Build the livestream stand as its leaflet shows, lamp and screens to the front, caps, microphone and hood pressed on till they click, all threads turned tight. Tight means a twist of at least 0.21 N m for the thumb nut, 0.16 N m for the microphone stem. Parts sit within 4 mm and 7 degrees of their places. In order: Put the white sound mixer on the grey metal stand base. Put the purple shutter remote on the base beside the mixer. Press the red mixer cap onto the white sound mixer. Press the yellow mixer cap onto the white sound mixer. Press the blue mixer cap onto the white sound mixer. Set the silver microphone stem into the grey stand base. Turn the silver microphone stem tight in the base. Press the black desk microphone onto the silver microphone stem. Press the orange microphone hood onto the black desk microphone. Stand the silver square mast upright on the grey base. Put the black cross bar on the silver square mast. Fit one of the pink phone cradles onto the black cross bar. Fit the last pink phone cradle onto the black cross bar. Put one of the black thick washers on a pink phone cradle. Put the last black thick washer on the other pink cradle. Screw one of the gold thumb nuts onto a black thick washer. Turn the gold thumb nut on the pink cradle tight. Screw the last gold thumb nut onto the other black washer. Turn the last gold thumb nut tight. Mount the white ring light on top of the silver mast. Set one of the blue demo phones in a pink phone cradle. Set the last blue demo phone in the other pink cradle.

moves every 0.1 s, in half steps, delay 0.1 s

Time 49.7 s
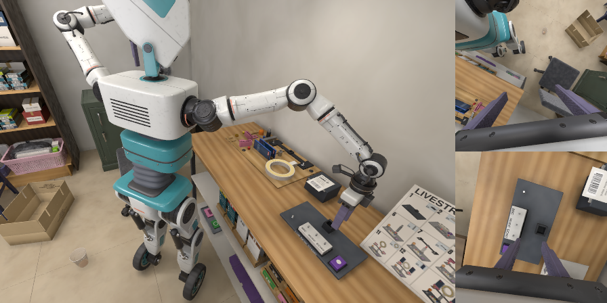C534 R614654370500600500580500560056e562551409 L399565534500600500409500541128e337520501

R500500502 L498500500 B500500564
R499500502500498500500 B500500569
B500500573
B500500576
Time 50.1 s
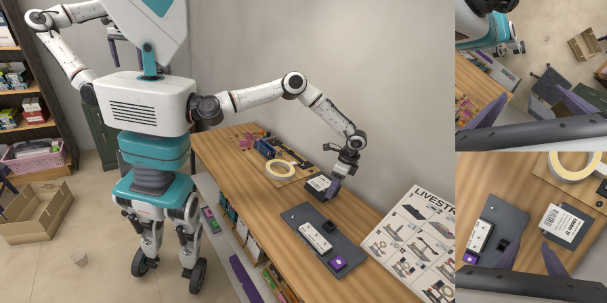C534 R622654409500600500565500576056e563551435 L377565526500600500402500521128e325520481

B500500578
B500500579
B500500579
B500500577
